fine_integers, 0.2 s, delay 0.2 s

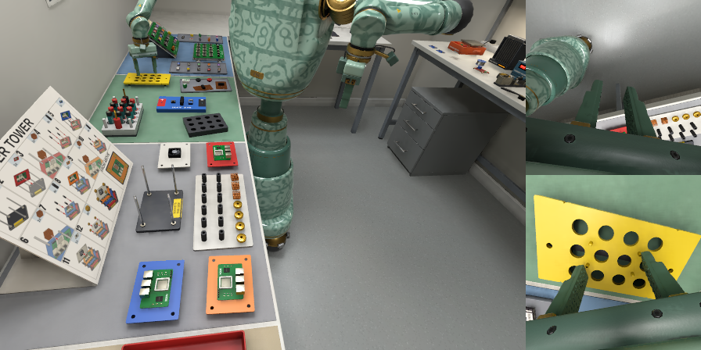R 208 -569 916, 0 0 -100, 92 -39 0, 67. L 292 391 1125, 0 -1 -100, 98 19 0, 28. Base. Camera 1085 573 1488, -67 -35 -65, -53 84 9
20832,-56861,91632,-26201,-17280,7,6738,29208,39118,112469,19942,24235,-84,2774,0,0,0

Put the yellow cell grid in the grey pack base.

20783,-56815,91112,-26159,-17332,13,8744,29228,39130,112459,19941,24236,-87,2774,12,1,4
